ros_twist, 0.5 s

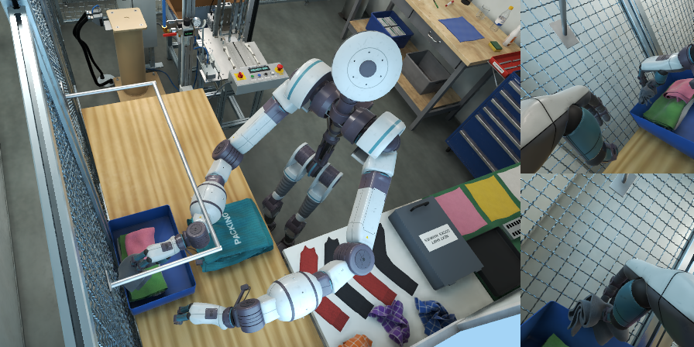R 948 -140 202, 62 -26 -74, 68 -29 67, 7, tips 17 44 152, 31 69 154, 6 74 155. L 944 144 271, 24 -25 -94, -65 68 -34, 51, tips 21 -23 153, 30 -94 154, 6 -93 154. Base. Camera 1167 328 1669, -51 -26 -82, -68 71 19

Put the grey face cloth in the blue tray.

right_twist: {linear: {x: 0.041, y: -0.018, z: -0.042}, angular: {x: 0.01, y: -0.01, z: -0.02}}
right_gripper: {position: 0.000}
right_thumb: {thumb_x: 0.000, thumb_y: 0.000, thumb_z: 0.000}
right_index: {index_x: 0.000, index_y: 0.000, index_z: 0.000}
right_middle: {middle_x: 0.000, middle_y: 0.000, middle_z: 0.000}
left_twist: {linear: {x: 0.000, y: 0.000, z: 0.000}, angular: {x: 0.00, y: 0.00, z: 0.00}}
left_gripper: {position: 0.051}
left_thumb: {thumb_x: 0.000, thumb_y: 0.000, thumb_z: 0.000}
left_index: {index_x: 0.000, index_y: 0.000, index_z: 0.000}
left_middle: {middle_x: 0.000, middle_y: 0.000, middle_z: 0.000}
cmd_vel: {linear: {x: 0.000, y: 0.000}, angular: {z: 0.000}}
